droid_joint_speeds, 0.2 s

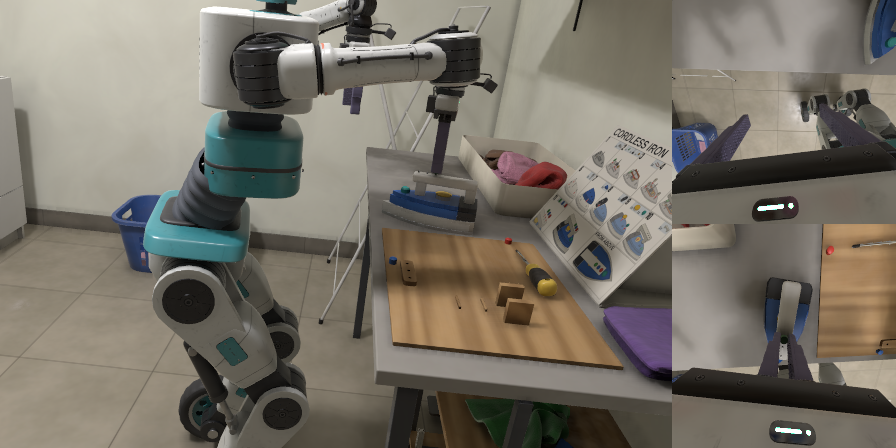R joints 99 2 -93 76 -81 90 -85, 462 46 135, 0 0 -100, -37 -93 0, 14. L joints 109 85 -82 128 -71 110 -133, 299 356 211, 0 0 -100, 0 -100 0, 128. Torso joints 301. Base. Camera 30 -1151 451, 16 92 -36, 99 -13 10

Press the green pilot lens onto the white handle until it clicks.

[-0.04, 0.00, -0.02, 0.01, -0.03, -0.03, 0.00, 1.00, 0.00, 0.00, 0.00, -0.01, 0.00, 0.00, 0.00, 0.00, 0.000, 0.000, 0.000, 0.00]
